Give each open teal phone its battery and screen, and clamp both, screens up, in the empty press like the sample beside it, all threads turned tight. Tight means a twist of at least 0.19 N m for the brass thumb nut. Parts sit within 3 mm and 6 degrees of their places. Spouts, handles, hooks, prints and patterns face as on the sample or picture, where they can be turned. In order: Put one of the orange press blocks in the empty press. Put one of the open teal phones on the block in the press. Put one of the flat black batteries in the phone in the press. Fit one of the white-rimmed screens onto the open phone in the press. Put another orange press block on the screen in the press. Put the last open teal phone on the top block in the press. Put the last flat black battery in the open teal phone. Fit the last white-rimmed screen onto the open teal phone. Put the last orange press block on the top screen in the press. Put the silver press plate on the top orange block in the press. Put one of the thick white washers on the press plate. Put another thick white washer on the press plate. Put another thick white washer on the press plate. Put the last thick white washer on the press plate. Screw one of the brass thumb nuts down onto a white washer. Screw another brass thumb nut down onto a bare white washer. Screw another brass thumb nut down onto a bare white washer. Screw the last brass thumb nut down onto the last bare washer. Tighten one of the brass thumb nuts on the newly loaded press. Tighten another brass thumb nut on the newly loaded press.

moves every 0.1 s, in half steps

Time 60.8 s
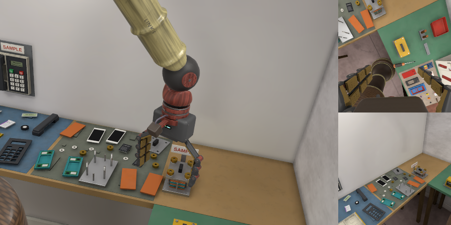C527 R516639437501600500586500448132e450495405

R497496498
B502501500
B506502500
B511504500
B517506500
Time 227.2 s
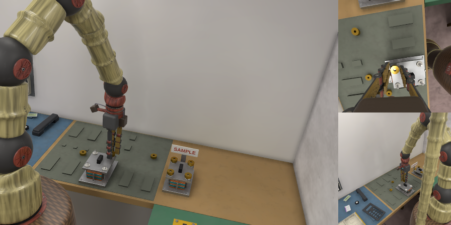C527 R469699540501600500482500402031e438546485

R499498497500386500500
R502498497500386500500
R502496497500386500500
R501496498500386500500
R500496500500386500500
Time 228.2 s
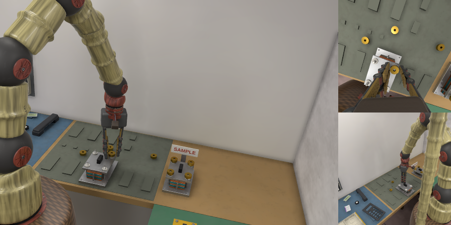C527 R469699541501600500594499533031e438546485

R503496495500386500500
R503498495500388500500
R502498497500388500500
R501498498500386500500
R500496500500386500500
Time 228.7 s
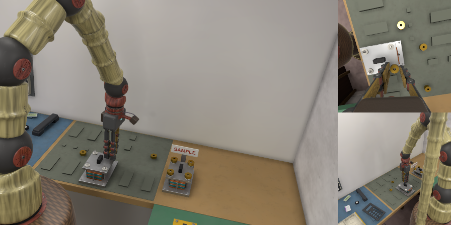C527 R469699540500600500520500598031e438546485

R498496499500386500500
R499496497500386500500
R499498497500390500493
R499498497500408500500
R499496497500434500500
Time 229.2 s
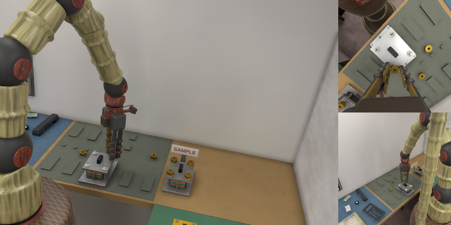C527 R469699540501600500433501574031e438546485

R499496497502464501500
hold
R502498497500498500496
hold
hold
hold
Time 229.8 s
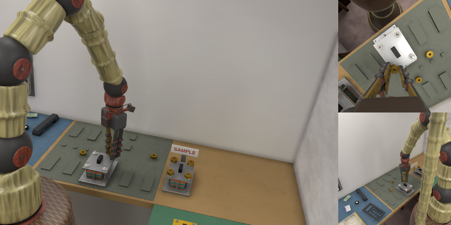C527 R469699540501600500426500567026e438546485

R502498497500524500500
R502498497500552500500
R502498497500580500500
R502498497500602500500
R502498497500614500500
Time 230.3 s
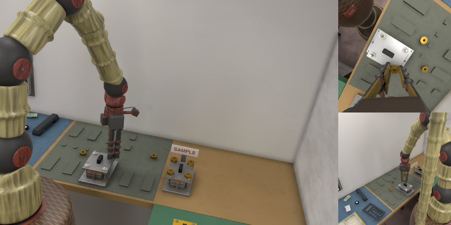C527 R469699540500600500469500595026e438546485

R500498496500616500500
R499498497500616500500
R499498497500616500500
R501498498500614500500
R501498498500614500500
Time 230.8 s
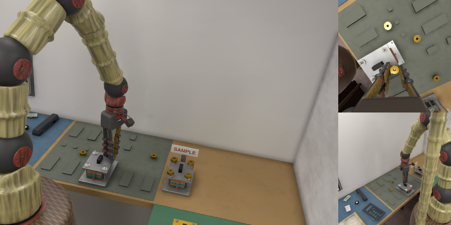C527 R469699540500600500567500574026e438546485

R501498498500614500500
R501498498500614500500
R501498498500614500500
R501498498500614500500
R501498498501614498500
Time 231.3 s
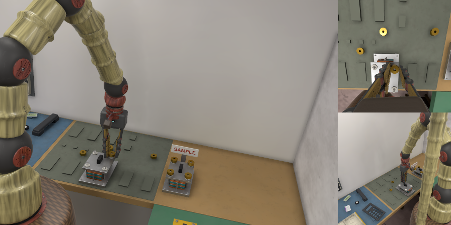C527 R469699540500600500598500479026e438546485

R501498498501614498500
R501498498500614500500
R501498498500614500500
R501498498501614498500
R501498498501614498500
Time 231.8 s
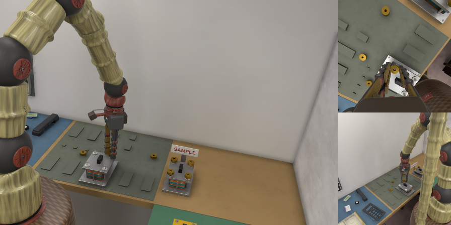C527 R469699540500600500531500405026e438546485

R503498499500614500500
R504498498500614500500
R504498498501614498500
R502498497501614498500
R502498497501614498500
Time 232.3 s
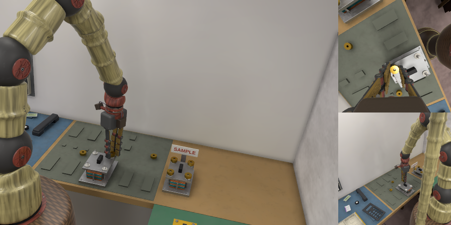C527 R469699540500600500434500425026e438546485

R502498497500614500500
R502498497500614500500
R502498497500610500510
R502498497501590498505
R502498497501562498500
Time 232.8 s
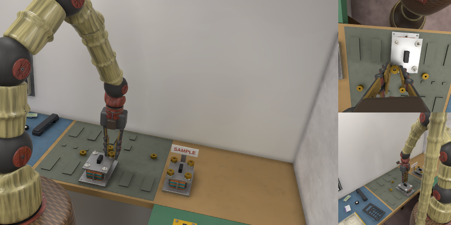C527 R469699540500600501401500512026e438546485

R502498497500514500500
R499496497500466500500
R499496497500424500500
R499496497500398500500
R501496498500388500500
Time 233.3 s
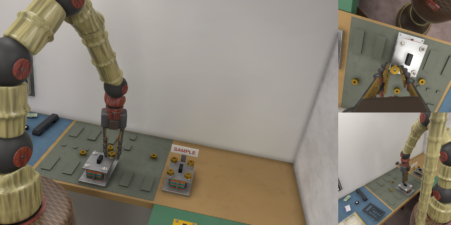C527 R469699540500600501403500476031e438546485

R501496498500386500500
R501498498500386500500
R499498497500386500500
R499498497500386500500
R500496496500386500500
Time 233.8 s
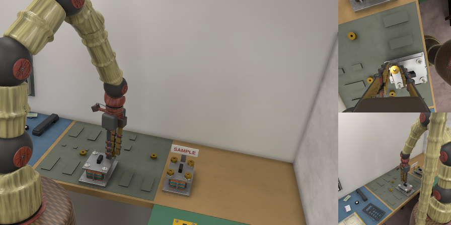C527 R469699540501600500472501404031e438546485

R502496497500386500500
R501496498500386500500
R501498498500386500500
R501498498500386500500
R501498498500386500500
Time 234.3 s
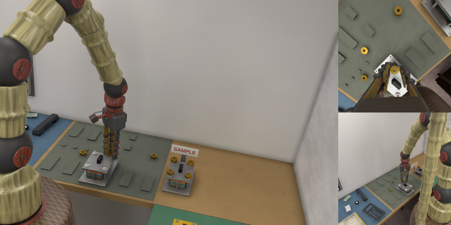C527 R469699540501600500569500427031e438546485

R500496500500386500500
R500496500500386500500
R501496498500386500500
R500498496500386500500
R500498496500386500500
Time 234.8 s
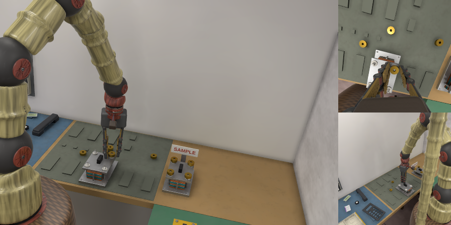C527 R469699541501600500597499523031e438546485

R501496494500386500500
R503496495500386500500
R502496497500386500500
R501498498500386500500
R500498500500386500500
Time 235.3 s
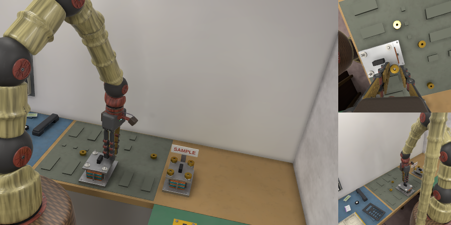C527 R469699540501600500530499596031e438546485

R500498500500386500500
R499496497500386500500
R499496497500390500487
R499496497500410500500
R499498497500434500500
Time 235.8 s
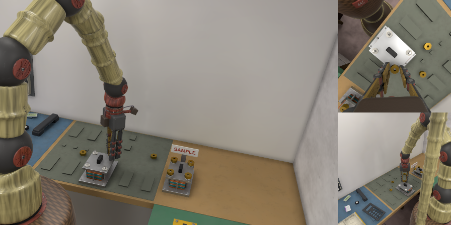C527 R469699540501600500438500578031e438546485

R499498497500464500500
hold
hold
R502496497
hold
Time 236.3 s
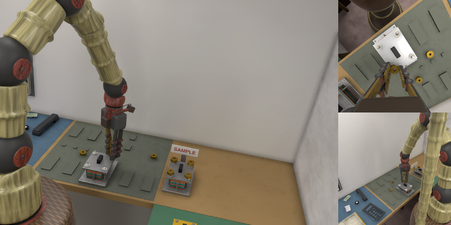C527 R469699540501600500426501567026e438546485

hold
R502496497502524501490
R502496497502550501500
R502496497500580500500
R502496497500602500500
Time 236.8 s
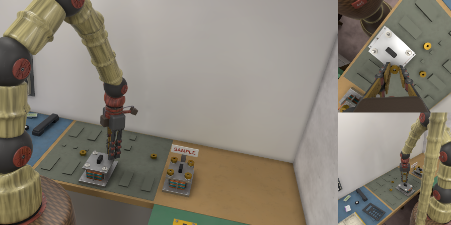C527 R469699540501600500452500587025e438546485

R502496497500612500500
R502496497500614500500
R502496497500616500500
R502496497500616500500
R501496498500614500500
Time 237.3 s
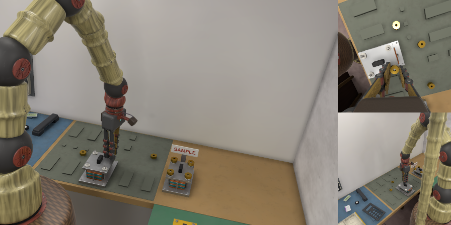C527 R469699540500600500550500586025e438546485

R501496498500614500500
R501496498500616500500
R501496498500610500500
R501496498500584500500
R501496498500556500500
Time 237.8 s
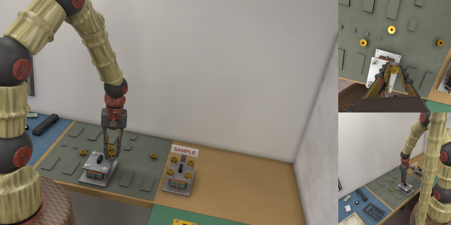C527 R469699540500600500600500509025e438546485

R501496498500540500500
R501496498500538500500
R501496498500538500500
R501496498500538500500
R501496498500538500500
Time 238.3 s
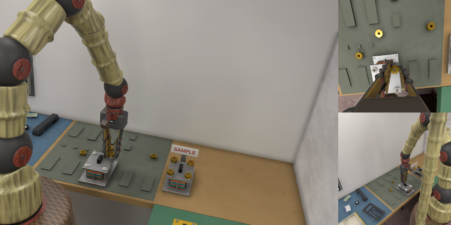C527 R469699540500600500596500473025e438546485

R501496498500496500500
hold
hold
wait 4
R501496498500500500510
R501496498500500500507
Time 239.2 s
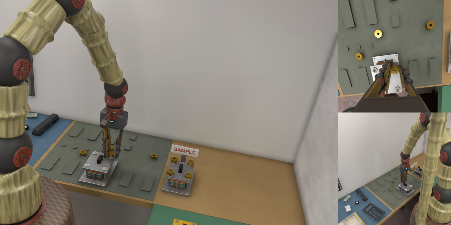C527 R469699540500600500597500474025e438546485

hold
hold
hold
hold
hold
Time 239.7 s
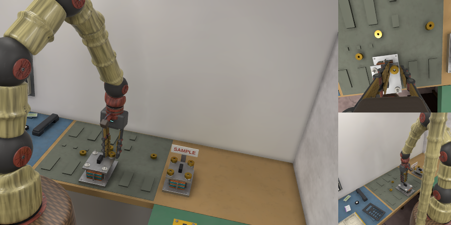C527 R469699540500600500597500474032e438546485

R500492496
R500484496500500500503
R498472499
R499462502
R497466512500496500500
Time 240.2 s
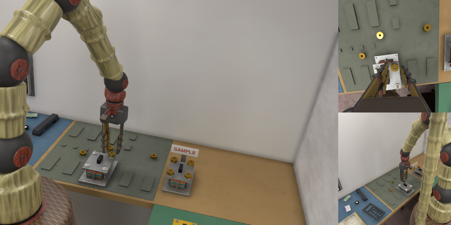C527 R469693541500600500597500475035e436544482

R495480527500494500500
R491494549500490500500
R489506568500486500500
R486522580500484500500
R484538587502482501500
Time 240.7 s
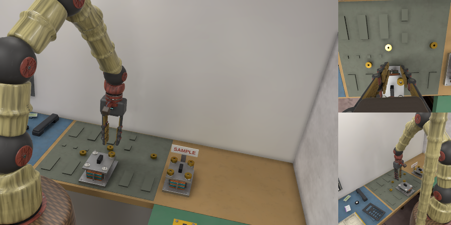C527 R466695558500600499599499486035e436548491

R486550580502484501500
R488554565503486499500
R491544546503490499500
R495528527503494499500
R498510511
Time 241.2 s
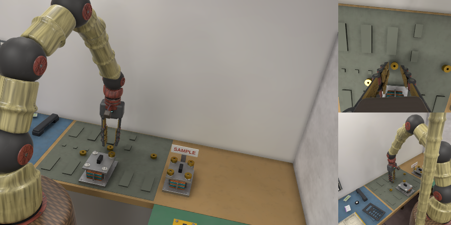C527 R463707572501600500600499496035e438559506

R499502502
hold
hold
hold
hold
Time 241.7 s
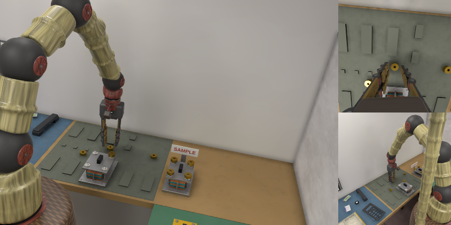C527 R463707572501600500600499496035e438559507

hold
hold
hold
hold
hold
